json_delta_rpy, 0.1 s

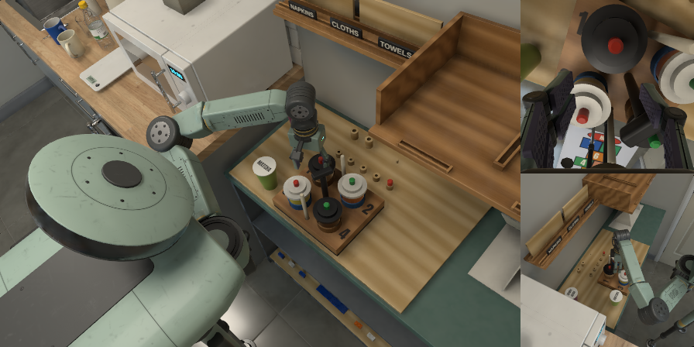R 588 74 185, 0 0 -100, 41 -91 0, 70. Base. Camera 153 -484 1128, 27 55 -79, 72 -66 -21

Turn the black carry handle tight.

{"arm": {"position": {"x": -4.4, "y": -10.7, "z": -0.1}}}
